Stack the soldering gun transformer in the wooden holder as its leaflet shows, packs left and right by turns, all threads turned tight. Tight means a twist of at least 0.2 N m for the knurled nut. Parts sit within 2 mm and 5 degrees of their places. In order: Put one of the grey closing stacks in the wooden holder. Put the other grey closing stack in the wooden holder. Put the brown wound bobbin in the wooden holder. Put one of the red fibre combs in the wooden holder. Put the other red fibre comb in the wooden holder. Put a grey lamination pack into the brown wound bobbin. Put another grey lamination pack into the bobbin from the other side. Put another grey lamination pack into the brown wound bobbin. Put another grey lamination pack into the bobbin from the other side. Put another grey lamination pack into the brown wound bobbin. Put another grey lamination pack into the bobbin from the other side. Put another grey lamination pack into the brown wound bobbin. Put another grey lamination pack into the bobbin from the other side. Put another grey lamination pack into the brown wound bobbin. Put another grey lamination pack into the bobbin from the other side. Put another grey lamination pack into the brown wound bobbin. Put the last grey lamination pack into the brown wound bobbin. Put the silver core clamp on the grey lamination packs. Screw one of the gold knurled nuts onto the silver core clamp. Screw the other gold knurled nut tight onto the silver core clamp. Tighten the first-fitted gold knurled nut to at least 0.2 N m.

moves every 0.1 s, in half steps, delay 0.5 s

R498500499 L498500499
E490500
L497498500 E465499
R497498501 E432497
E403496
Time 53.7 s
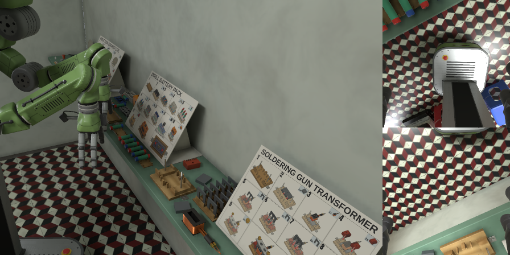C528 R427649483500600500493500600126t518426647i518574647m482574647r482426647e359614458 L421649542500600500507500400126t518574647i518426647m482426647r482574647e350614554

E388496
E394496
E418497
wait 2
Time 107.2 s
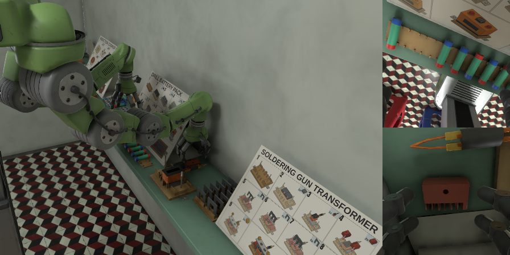C528 R511683537495599511410500456068t519458646i518542647m482542647r482458646e469616468 L436659585500600500580500440126t518574647i518426647m482426647r482574647e395616523

Rt500508500
Rt500511499i500484498m500484498r500516498
Rt499500500i500499500m500499500r500501500
Rt500513497i500480496m500480496r500519496
Rt500527492i500462487m500462487r500538487
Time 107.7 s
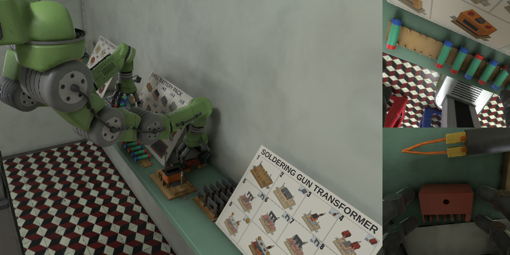C528 R511690537495599510410500456067t519458646i518541647m482541647r482459646e469615469 L436659585500600500580500440126t518574647i518426647m482426647r482574647e395616523

Rt500537486i500450477m500450477r500550477
Rr500549478
Rt500535487i500452478
R498490496t500534488m500452478r500547479
R498476496i500452479r500547480
R499454494
R498430490t500533488i500453479m500453479r500546480
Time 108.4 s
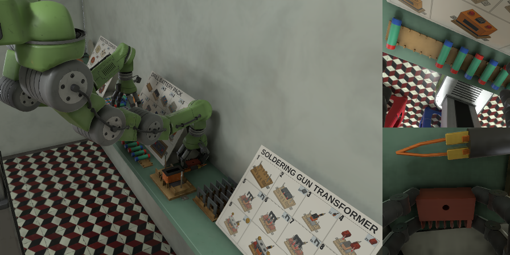C528 R511691537495599511410500456053t518466646i518535646m482535646r482466646e469616468 L436659585500600500580500440126t518574647i518426647m482426647r482574647e395616523

R494416476
R488414458500498500500
R482428438499494502500
R479448420499494502500
R478470408499494502500
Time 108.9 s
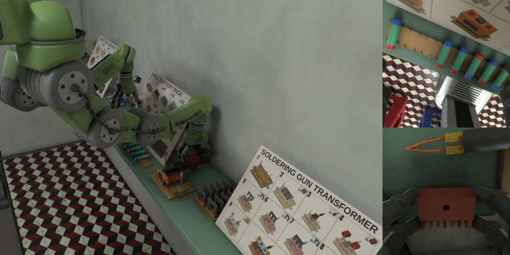C528 R511682536495599511410500456053t518466646i518535646m482535646r482466646e468615467 L436659585500600500580500440126t518574647i518426647m482426647r482574647e395616523

R474486403499494502500
R474496400499492502500
R473500402499492502500
R477500413497494500500
R481500429496496502500
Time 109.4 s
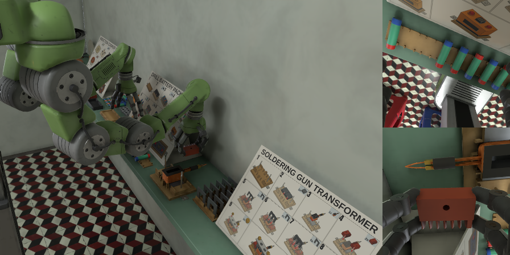C528 R507665519495599512412501453053t519466646i518535646m482535646r482466646e462620453 L436659585500600500580500440126t518574647i518426647m482426647r482574647e395616523

R488502456497496503500
R495502481
hold
hold
hold
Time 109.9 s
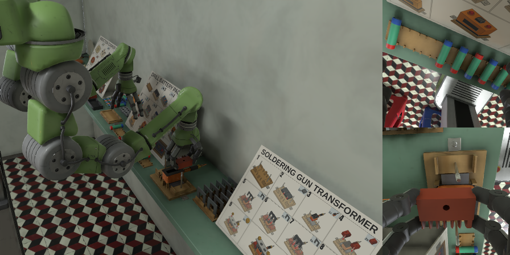C528 R500664496494599511415501448053t519466646i518535646m482535646r482466646e451624437 L436659585500600500580500440126t518574647i518426647m482426647r482574647e395616523

hold
hold
R497500497
hold
hold
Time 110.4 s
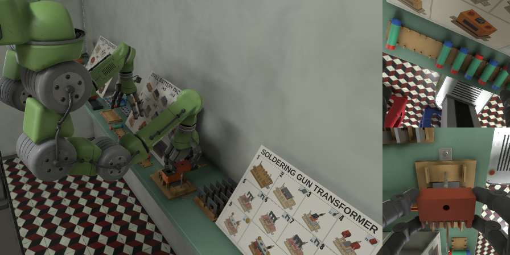C528 R500665494493599510415500447053t519466646i518535646m482535646r482466646e451624436 L437659585500600500580500440126t518574647i518426647m482426647r482574647e395616523

R498504499
R500510500
hold
hold
R500498497
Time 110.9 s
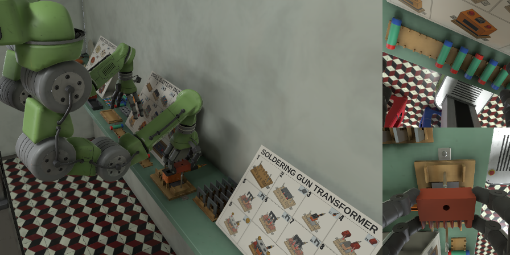C528 R500665494493599510415500447053t519466646i518535646m482535646r482466646e451624435 L436659585500600500580500440126t518574647i518426647m482426647r482574647e395616523

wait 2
R498502499
R498506499500500497500
R500508497
R500508497
R498504499
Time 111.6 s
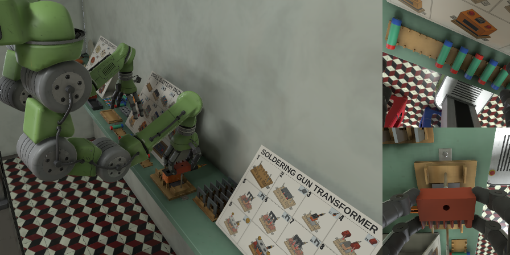C528 R500666494493599510415500447053t519466646i518535646m482535646r482466646e451625435 L436659585500600500580500440126t518574647i518426647m482426647r482574647e395616523

hold
hold
hold
R500516497
R500532497
